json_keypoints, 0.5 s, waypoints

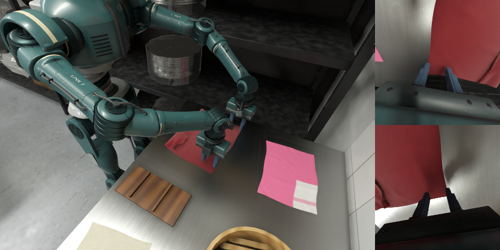R 545 -84 893, -1 0 -100, 98 -18 -1, 39. L 586 152 894, -2 1 -100, -98 17 2, 39. Base. Camera 646 -554 1522, -28 67 -69, 91 41 3
{"right": {"points": [546.2, -84.1, 1013.3, 515.8, -78.8, 893.6, 573.8, -89.4, 893.0]}, "left": {"points": [587.8, 150.6, 1014.1, 556.6, 157.1, 894.8, 614.4, 146.9, 893.6]}, "base": [0.0, 0.0, 0.000]}

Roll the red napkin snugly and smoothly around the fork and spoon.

{"right": {"points": [559.4, -86.2, 992.5, 529.4, -80.8, 872.8, 587.4, -91.3, 872.3]}, "left": {"points": [599.0, 148.5, 993.3, 568.2, 155.1, 873.9, 626.1, 144.9, 872.8]}, "base": [-0.1, -0.2, 0.000]}
